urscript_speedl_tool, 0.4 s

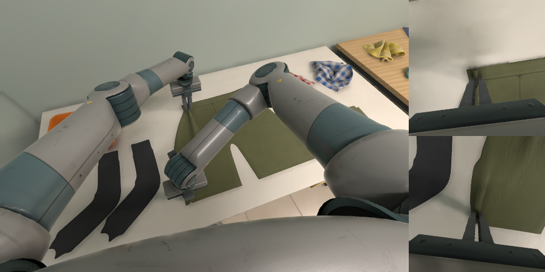R -59 705 173, -1 100 1, 94 0 33, 8. L -82 704 601, 0 100 0, 95 0 33, 10. Base. Head -10 58. Camera 1520, 0 85 53, 100 0 0

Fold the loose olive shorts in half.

speedl(in_tool([0.000, 0.012, 0.000, 0.00, 0.00, 0.00]), a=5) # right
rq_move(238) # right
speedl(in_tool([0.000, 0.013, 0.001, 0.01, -0.02, -0.01]), a=5) # left
rq_move(245) # left
set_base([0.000, 0.000, 0.000])
set_head([0.00, 0.00])
